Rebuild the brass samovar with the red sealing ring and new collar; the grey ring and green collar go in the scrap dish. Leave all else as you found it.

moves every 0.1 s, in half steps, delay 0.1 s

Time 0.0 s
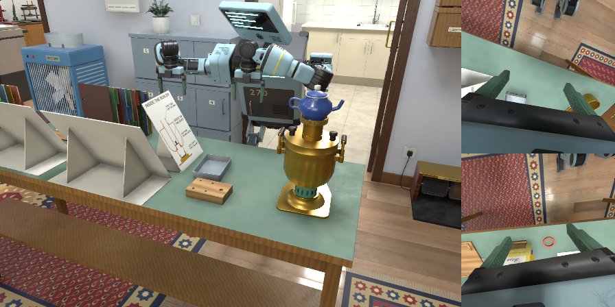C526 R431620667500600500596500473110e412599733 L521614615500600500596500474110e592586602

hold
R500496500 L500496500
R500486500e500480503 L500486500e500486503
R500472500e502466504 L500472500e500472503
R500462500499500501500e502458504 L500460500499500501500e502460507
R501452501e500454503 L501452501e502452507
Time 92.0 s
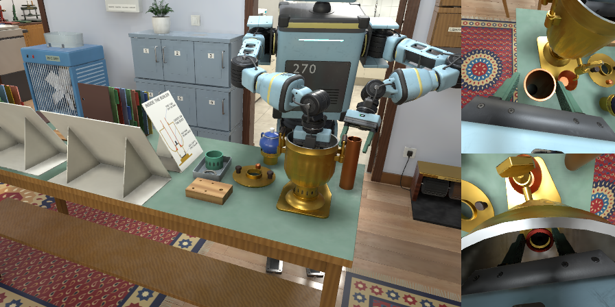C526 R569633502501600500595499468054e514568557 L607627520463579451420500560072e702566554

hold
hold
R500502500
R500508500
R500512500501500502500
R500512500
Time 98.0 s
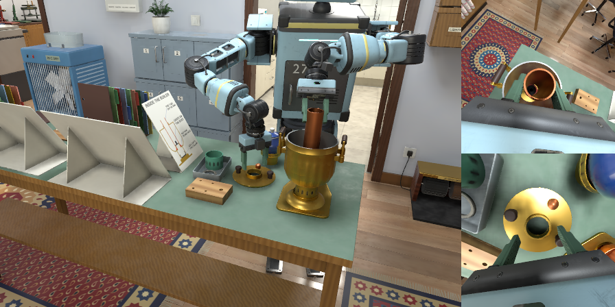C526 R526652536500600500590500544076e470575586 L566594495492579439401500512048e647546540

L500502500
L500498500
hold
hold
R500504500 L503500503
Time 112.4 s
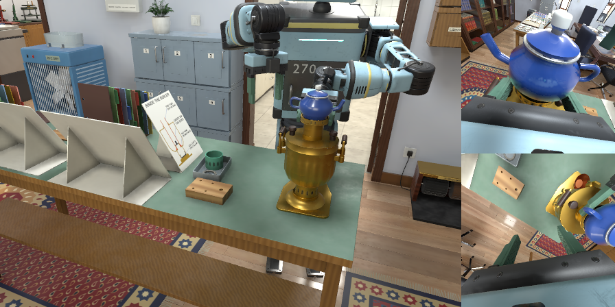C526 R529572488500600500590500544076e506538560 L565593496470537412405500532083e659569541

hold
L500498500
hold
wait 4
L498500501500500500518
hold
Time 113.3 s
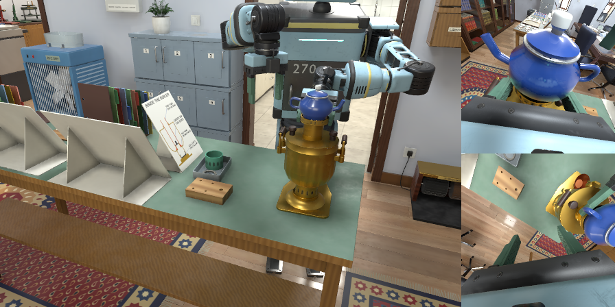C526 R529572488500600500590500544076e506538560 L565593496470538412405500532083e659569541

hold
hold
R497498500 L503500503
R481492502 L509492521
R461486506 L515480544
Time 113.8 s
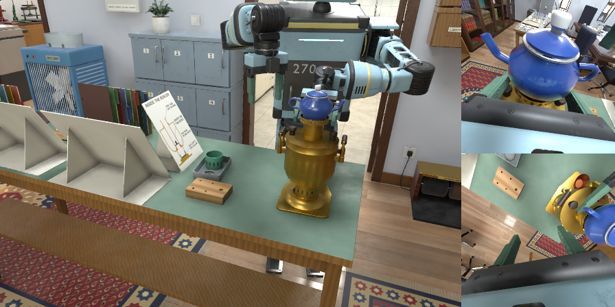C526 R528572488500600500590500544076e506538560 L565593496470538412405500532101e659569541

R434482510 L523470569
R418484513 L525466588
R419488512 L520470597
R432490509 L516476598
R451492506 L511484589
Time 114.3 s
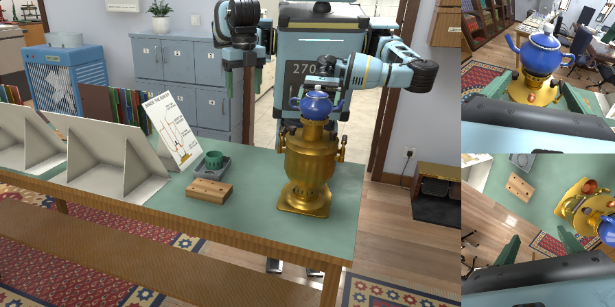C526 R512568490500600500590500544076e498537563 L571586515470537412405500532101e661568541

R467494504 L507488575
R484496503 L504492556
L502494537
R500500500 L501496517
L501498504
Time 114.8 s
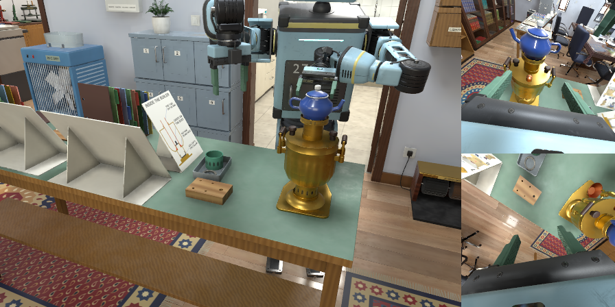C526 R504567491500600500590500544076e495536565 L573582533470537412405500532101e654568541

L500500500
hold
hold
hold
hold
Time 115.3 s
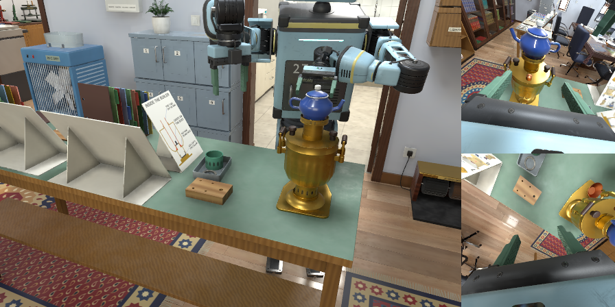C526 R504567491500600500590500544076e495536565 L573582534470537412405500532101e654568541

hold
hold
hold
hold
hold
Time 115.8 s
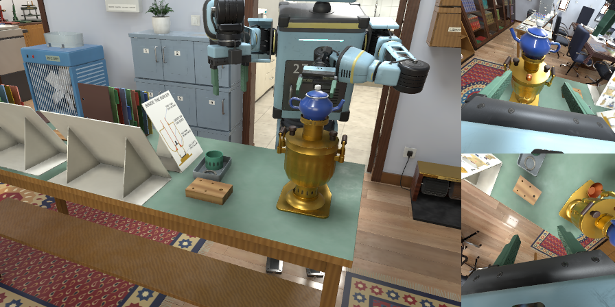C526 R504567491500600500590500544076e495536565 L573582534470537412405500532101e654568541

done
